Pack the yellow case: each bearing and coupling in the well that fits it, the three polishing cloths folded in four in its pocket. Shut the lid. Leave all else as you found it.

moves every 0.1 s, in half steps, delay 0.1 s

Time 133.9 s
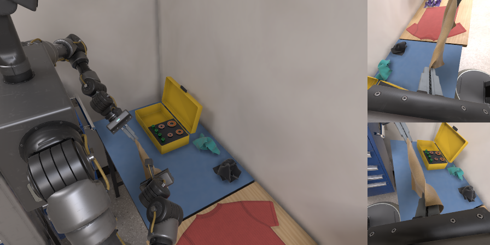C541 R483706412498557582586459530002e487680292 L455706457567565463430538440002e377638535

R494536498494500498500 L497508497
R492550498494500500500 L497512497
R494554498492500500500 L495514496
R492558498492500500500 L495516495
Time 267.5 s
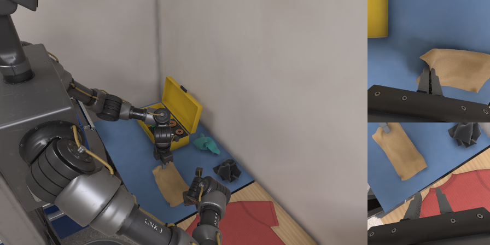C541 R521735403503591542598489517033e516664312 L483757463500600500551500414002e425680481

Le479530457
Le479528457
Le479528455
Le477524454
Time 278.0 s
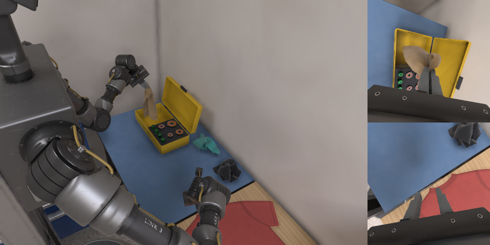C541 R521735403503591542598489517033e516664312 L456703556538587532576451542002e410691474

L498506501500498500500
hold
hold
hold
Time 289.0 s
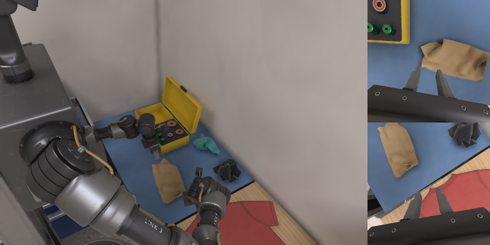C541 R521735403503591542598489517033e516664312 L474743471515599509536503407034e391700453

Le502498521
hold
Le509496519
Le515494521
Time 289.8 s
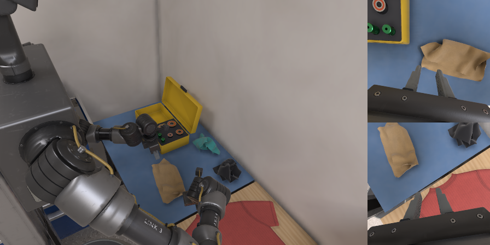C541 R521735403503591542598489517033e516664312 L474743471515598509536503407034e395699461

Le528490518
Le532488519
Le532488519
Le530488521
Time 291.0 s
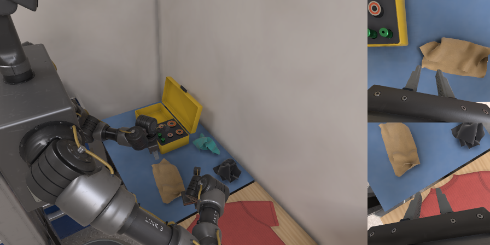C541 R519737404502592540596488524033e516665315 L474744471515599508523504403034e400697463

R475514514491482495500 L495506503501540502500
R476514512491482493500 L495506503501542504500
R475512514491482493500 L496506501501542504500
R476514512491482493500 L496506501503540503500
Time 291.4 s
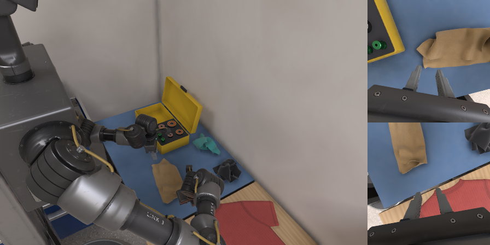C541 R514739407501594534592486537033e517666321 L473745471514599504493505400034e398699458

R475514514491482495500 L497506503503540503500
R475514514491482495500 L495506503501542502500
R475512514491482493500 L495506503501542504500
R476512512491482493500 L496506501501540502500
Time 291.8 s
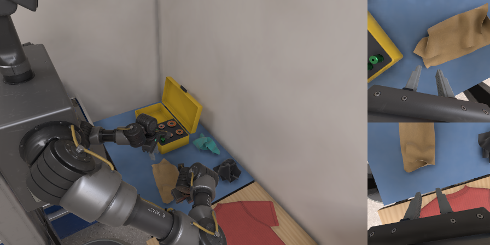C541 R509742409501596529586485549033e517667329 L472747472512599501464506407034e396699455

R476512512491482495500e502498538 L496506501501540502500
R475514514491482495500 L496508501501540502500
R478514513491482493500 L495508503503540505500
R478514513491482493500 L495508503503542505500
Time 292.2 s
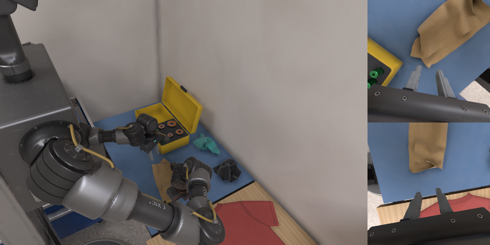C541 R504745412501597523578485560033e516668336 L471748472510600500440506421034e396699453

R478512513493482496500 L497508503501542502500
R480512511492484498500 L498508501501540502500
R481512509492484500500 L498508501502540501500
R481512509492484500500 L496510501504540501500
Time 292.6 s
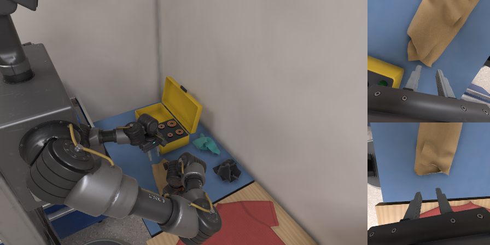C541 R500748414500598518570487570033e515669344 L471750472507600498419505442034e395700452

R481512509492482498500 L496512501501542502500
R480514511494482498500 L498512501501542502500
R481514509494484498500 L498510501501540502500
R481514509492484500500 L498510501503540503500
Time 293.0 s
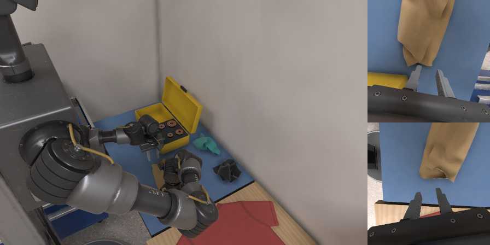C541 R496750416500599513561490579033e513669350 L470752473505600498405504468034e395700450

R481514509492484500500 L498510501503540503500
R480512511492484498500 L499510502502540501500
R481512509492482498500 L498510501502542501500
R481512509492482498500 L498510501501542502500
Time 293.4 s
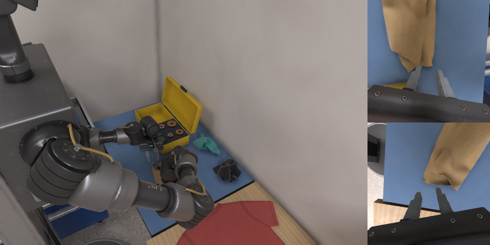C541 R492753418499600507551494586033e511670357 L470754473503600498400503497034e395700450

R483514510494484500500 L498510501501540502500
R483514510494484498500 L499510502501538502500
R485512508494486498500 L498510501502534501500
R488508507494488498500 L498508501502530501500
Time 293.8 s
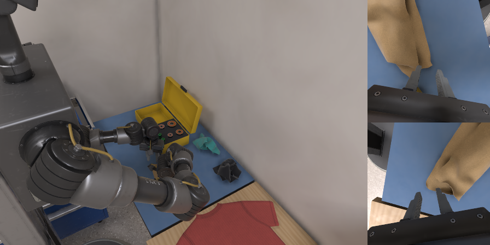C541 R489756420500600503542497591033e509670362 L470756473501600499402501521034e395700450

R490506506496490499500 L498506499502524501500
R493506504496492499500 L500504500502518501500
R495504503 L500502500500510500500
L500500500500504500500
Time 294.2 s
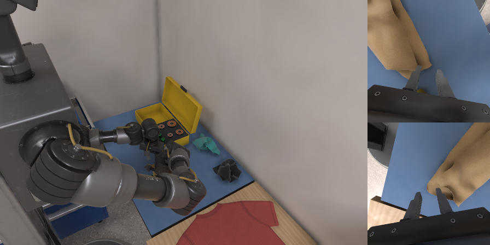C541 R487757421500600500536500593033e507670366 L469757473501600500407501537034e395700451

hold
hold
L500500500
R500506500 L500506500
R500516500 L500518500
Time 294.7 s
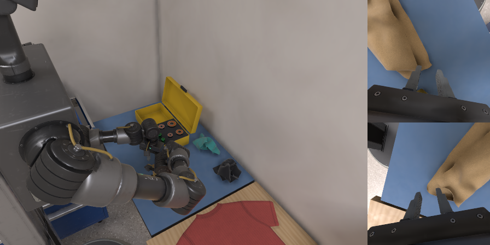C541 R487757421500600500536500593033e507670366 L469758473501600500407501537034e395700451

R499528498 L499528498
R499534498 L499534498
R498534499 L498534499
R498530499 L498530499
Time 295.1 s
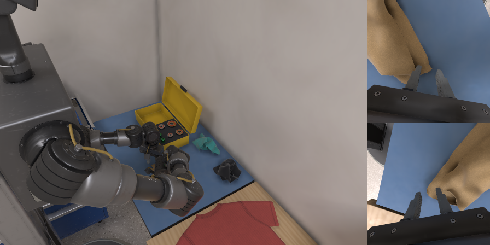C541 R487763421500600500536500593033e505672366 L469763473500600500407500537034e395700450

R498526499 L498524499
R498520499 L498520499
R498512499 L500514500
hold
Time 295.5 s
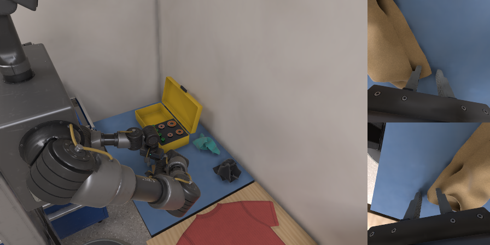C541 R487768421500600500536500593033e503673367 L469768473501600500407501537034e396700450

R500504500500500500495 L502504501500500500495
R501504502 L504504499
R503504505499500502490 L505504497499500502489
R503504505 L507504498e512498495
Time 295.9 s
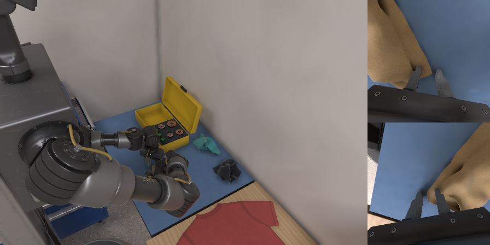C541 R487768421500600500536499593023e503674367 L469768473501600500407501537026e396699450

R503504505500500500495 L504504499499500502495
R504504507 L507504498
R505504505498500499495 L507506498500500500495
R504504507 L507506496
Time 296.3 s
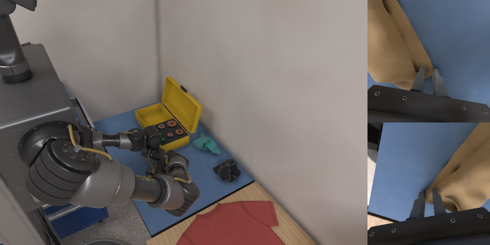C541 R487768422500600501536500593012e502673368 L471768472500600500407501537012e398699449

R505504505498500499497 L507504498500500500496
R504504507500500500500 L509504496
R504504507500500500497 L507506498500500500497
R506504508 L509506496
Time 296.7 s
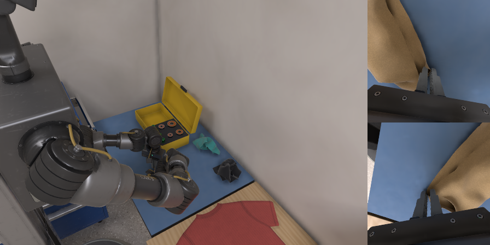C541 R487768424500600500535500594002e502673369 L472768472501600500407501537001e399699449

R505504505 L507506498500502500505
hold
hold
L504506499500500500495
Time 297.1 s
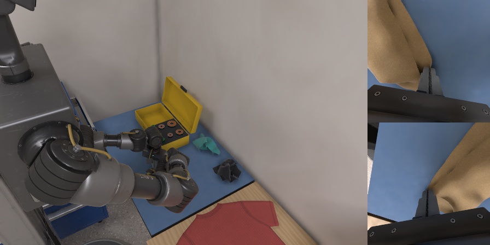C541 R488768424500600500535500594002e502673370 L472768472500600500407500537003e400699449

hold
R503504503
hold
hold
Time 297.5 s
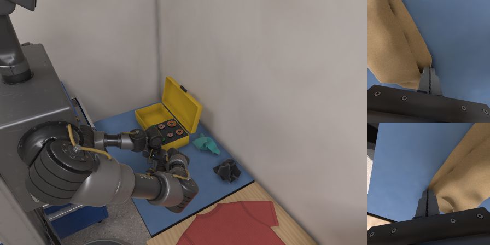C541 R488768424500600500535500594002e502673370 L472768472500600500407500537001e400699449

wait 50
Le496502507
Le494502515
Le495500517
Le499498518
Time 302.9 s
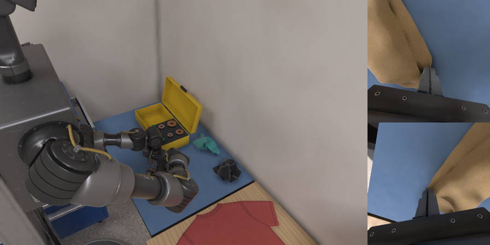C541 R488768424500600500535500594002e502673370 L472768472500600501407500537001e399699451

Le500498521
Le504498522
Le506496522
Le510494525
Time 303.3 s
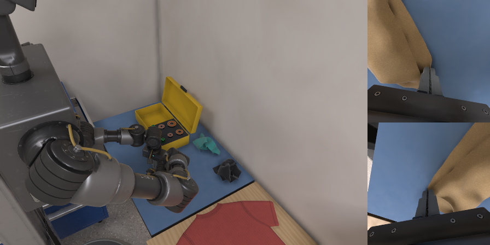C541 R488768424500600500535500594002e502673370 L472768472500600501407500537001e399699455

Le511494528
Le514492531
L504506499e516490533
Le517488538
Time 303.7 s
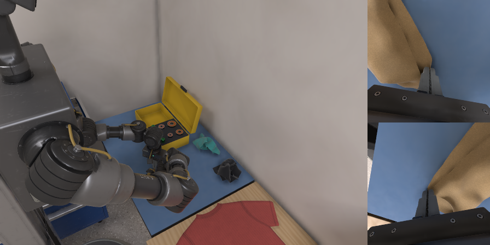C541 R488768424500600500535500594002e502673370 L472768472500600501407500537001e401697462

Le518486540
Le519482543
Le522480548
Le522478550
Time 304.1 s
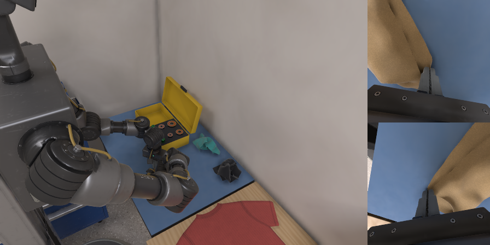C541 R488768424500600500535500594002e502673370 L472768472500600501407500537001e404695468

Le522476550
Le524474550
Le524472548
Le525470546
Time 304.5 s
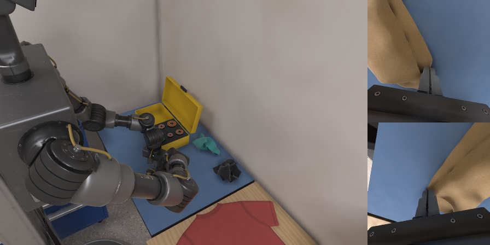C541 R488768424500600500535500594002e502673370 L472768472500600501407500537001e408690478

Le525468544
Le526466540
Le527466538
L502504501e528464535
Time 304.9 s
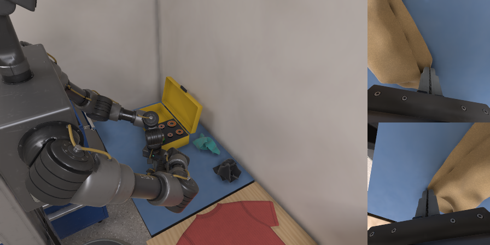C541 R488768424500600500535500594002e502673370 L472768472500600501407500537001e414682488

R502492499504504501500 L502494499497496495500e507476533
R505478497510508501500 L501478498496490491500
R505462495516514500500 L497462495496482484500
R502452492518516501500 L498452491497478481500
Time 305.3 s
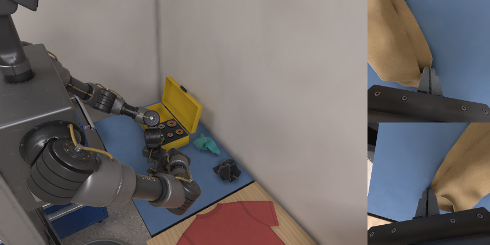C541 R489765424500600505539496592002e505673364 L473765471505600499406505533001e412680494

R503450490520516503500 L498448491495478480500
R505450491522516504500 L498448491493478481500
R509452490522516504500 L500450492488478482500
R509454490521516506500 L501454488484480483500
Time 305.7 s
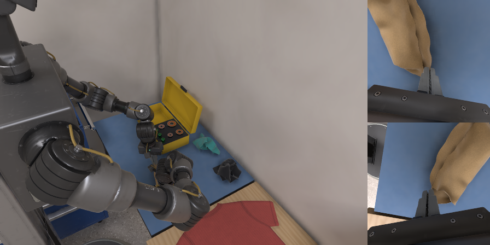C541 R489755422499598519549484585002e511672350 L472755470519598497403519517001e402681499

R510456488521514506500 L502454486480480484500
R510456488521514506500 L500456485480480484500
R510454488521514506500 L502456484480480484500
R509456490521514508500e512488435 L502456486481480485500
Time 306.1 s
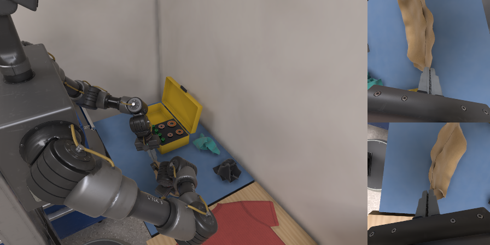C541 R491746420498594533559474577002e514671336 L473746467531594488405531500001e394681501

R511456491521514508500 L502454486481480485500
R511456489521514506500 L502454486481480485500
R511454489521514506500 L502454486480480484500
R510452488521514506500 L501454488480480484500
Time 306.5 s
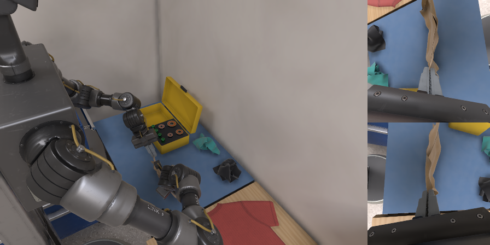C541 R494736418498588547567466566002e515669323 L473736464543589481410540482001e385682503

R511448489523514508500 L500450485479482486500
R510444486522514510500 L500442484477484487500
R512438487524512511500 L501438482474486489500
R512438487524512511500 L500438484474486489500
